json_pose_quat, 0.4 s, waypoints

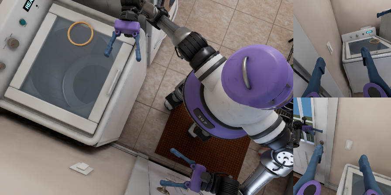R 295 -384 1318, 75 65 -7, 65 -76 -7, 100. L 422 18 1265, 50 -86 -11, -86 -51 1, 100. Camera 398 -131 2039, -10 -11 -99, -77 64 0
{"right": {"position": [0.295, -0.384, 1.318], "rotation": [0.262, -0.694, -0.230, -0.630], "gripper": 0.100}, "left": {"position": [0.422, 0.018, 1.265], "rotation": [0.333, 0.649, -0.367, 0.577], "gripper": 0.100}}

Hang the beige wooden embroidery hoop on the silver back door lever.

{"right": {"position": [0.295, -0.384, 1.322]}, "left": {"position": [0.422, 0.018, 1.268]}}
